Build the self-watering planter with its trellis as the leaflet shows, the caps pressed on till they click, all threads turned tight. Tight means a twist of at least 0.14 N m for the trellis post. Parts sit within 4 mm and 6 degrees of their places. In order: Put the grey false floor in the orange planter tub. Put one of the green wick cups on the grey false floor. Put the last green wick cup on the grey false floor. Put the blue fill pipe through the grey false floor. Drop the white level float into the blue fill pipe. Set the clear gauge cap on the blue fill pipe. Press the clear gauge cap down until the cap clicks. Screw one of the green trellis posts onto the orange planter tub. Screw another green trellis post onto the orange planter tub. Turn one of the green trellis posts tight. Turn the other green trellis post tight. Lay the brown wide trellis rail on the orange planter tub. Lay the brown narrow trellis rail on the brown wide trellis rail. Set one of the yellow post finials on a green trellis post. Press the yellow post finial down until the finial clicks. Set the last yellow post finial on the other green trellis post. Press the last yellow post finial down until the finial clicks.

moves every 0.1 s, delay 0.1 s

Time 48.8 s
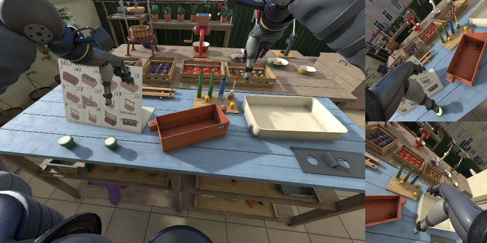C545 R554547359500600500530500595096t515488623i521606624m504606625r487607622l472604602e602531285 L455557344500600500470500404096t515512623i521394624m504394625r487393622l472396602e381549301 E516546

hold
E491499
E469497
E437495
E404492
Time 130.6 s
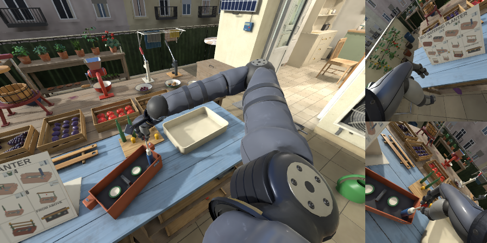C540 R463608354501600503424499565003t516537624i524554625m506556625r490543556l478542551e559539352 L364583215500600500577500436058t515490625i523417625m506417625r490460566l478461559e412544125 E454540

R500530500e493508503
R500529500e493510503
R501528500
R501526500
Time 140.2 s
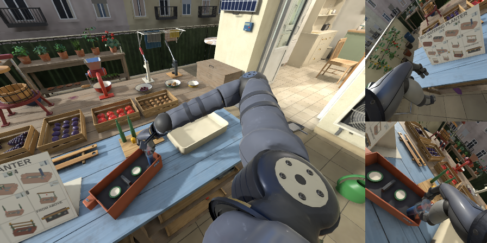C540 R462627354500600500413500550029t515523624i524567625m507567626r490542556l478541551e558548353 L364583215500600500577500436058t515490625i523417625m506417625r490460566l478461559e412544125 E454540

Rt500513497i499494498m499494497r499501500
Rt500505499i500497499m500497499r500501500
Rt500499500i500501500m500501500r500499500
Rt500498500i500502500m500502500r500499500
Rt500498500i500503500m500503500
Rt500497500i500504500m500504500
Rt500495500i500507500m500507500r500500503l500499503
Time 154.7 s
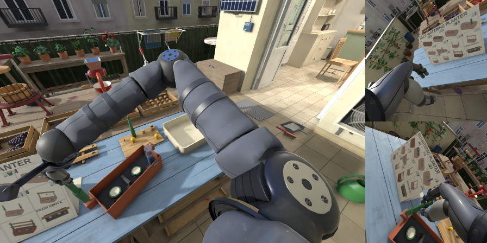C540 R410603307499600499406500534009t515533624i524558626m506557625r490543556l478542551e497530343 L364583215500600500577500436058t515490625i523417625m506417625r490460566l478461559e412544125 E454540

R499483509500500501500
R500496505
R501509501e498503500
R500511500e497502499
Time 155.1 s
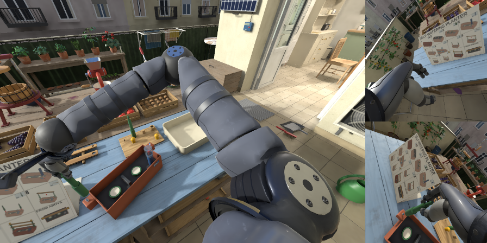C540 R409600310498600499406499534009t515533624i524558626m506557625r490543556l478542551e499528343 L364583215500600500577500436058t515490625i523417625m506417625r490460566l478461559e412544125 E454540

hold
hold
hold
hold
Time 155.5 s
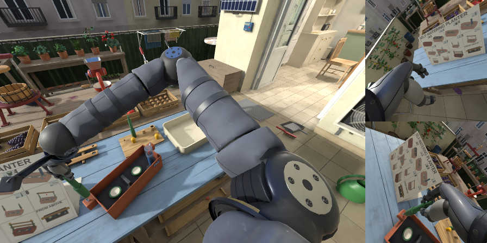C540 R409602309498600499406499534009t515533624i524558626m506557625r490543556l478542551e499529343 L364583215501600500577500436058t515490625i523417625m506417625r490460566l478461559e413544125 E454540

hold
R500494499
R500489498501500501500t501518494
R501492498
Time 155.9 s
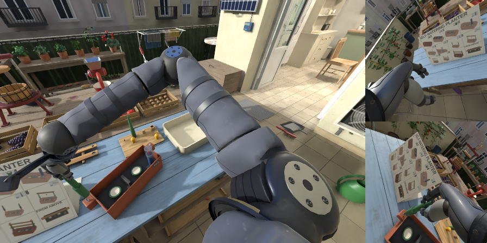C540 R409600309498600499406498534009t515533624i524558626m506557625r490543556l478542551e499528343 L364583215501600500577500436058t515490625i523417625m506417625r490460566l478461559e413544125 E454540

R501497499
hold
hold
hold
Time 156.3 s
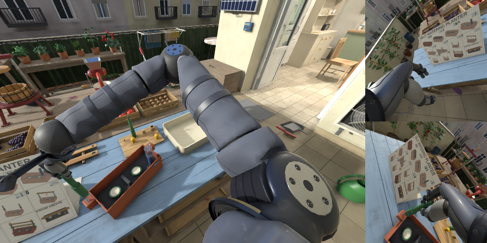C540 R410599309497600500406498534009t514533624i524558626m506557625r490543556l478542551e499527343 L364583215500600500577500436058t515490625i523417625m506417625r490460566l478461559e412544125 E454540

hold
hold
R502501495
R503504490
R502507492
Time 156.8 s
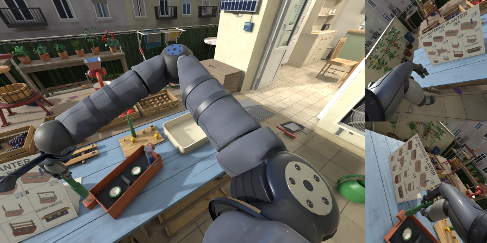C540 R410599308497600500406498534009t514533624i524558626m506557625r490543556l478542551e499527343 L364583215500600500577500436058t515490625i523417625m506417625r490460566l478461559e412544125 E454540

R501509497
R500507500
hold
hold
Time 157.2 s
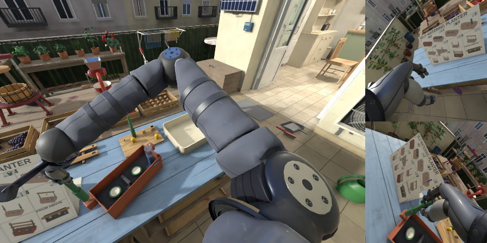C540 R410602306497600500406498534009t514533624i524558626m506557625r490543556l478542551e498529343 L364583215501600500577500436058t515490625i523417625m506417625r490460566l478461559e412544125 E454540

hold
hold
R501501500
R501504500
R501507500t503518494
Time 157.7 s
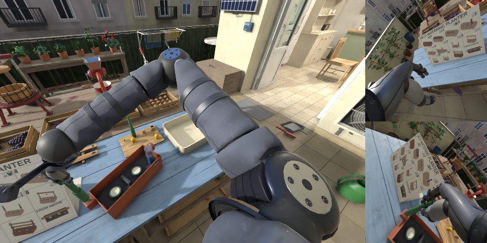C540 R410603306497600500406498534009t514533624i524558626m506557625r490543556l478542551e498529343 L364583215500600500577500436058t515490625i523417625m506417625r490460566l478461559e412544125 E454540

R500508500
R500508500
hold
hold
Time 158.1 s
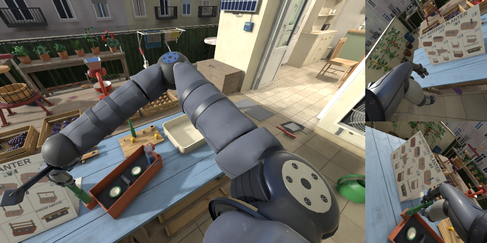C540 R410606306497600500406498534009t514533624i524558626m506557625r490543556l478542551e497532343 L364583215500600500577500436058t515490625i523417625m506417625r490460566l478461559e412544125 E454540

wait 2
R500501500t502509498i499493498m500497499
Rt500501500i500499500m500499500
Rt500499500i500502500m500502500
Rt500498500i499503500m500503500
Rt500497500i499504500m500504500
Rt500493499i500509499m500509500r500499502l500499501
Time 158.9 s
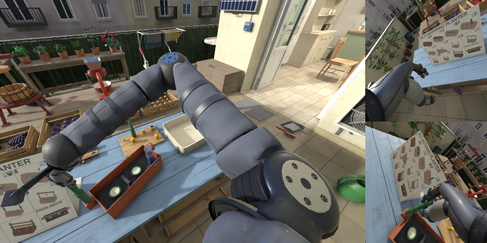C540 R410607306497600500406498534014t514531625i524561626m506559625r490543556l478542551e497532343 L364583215500600500577500436058t515490625i523417625m506417625r490460566l478461559e412544125 E454540

Rt501493500i500509499m500510500r500497503l501497503
Rt501496500i500506499m500507500r500498506l500499504
R500499500i500502500r500499504l500499503
Rl501499505
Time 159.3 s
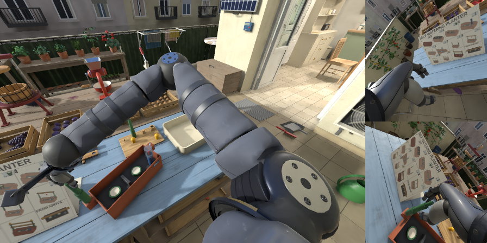C540 R410607306497600500406498534030t515524624i524570625m506569625r490540560l478540554e497532343 L364583215500600500577500436058t515490625i523417625m506417625r490460566l478461559e412544125 E454540

Rr500500502
Rr500500502l501500504
R500495500r500500502l500500502
R500486500r500500502e502490498
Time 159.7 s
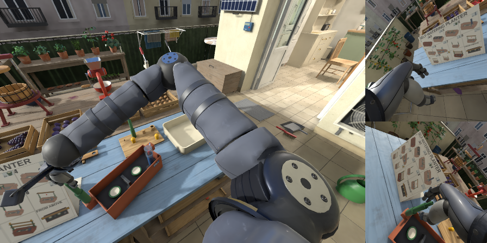C540 R410606306497600500406498534030t515524624i524570625m506569625r490540563l479539559e497532343 L364583215500600500577500436058t515490625i523417625m506417625r490460566l478461559e412544125 E454540

R501475501t500498500i500502500m500502500r500500502e506482498
R501465502500501500500r500500502e509479498
R502467512500503500500e513484501
R504480530500505500500e518492506
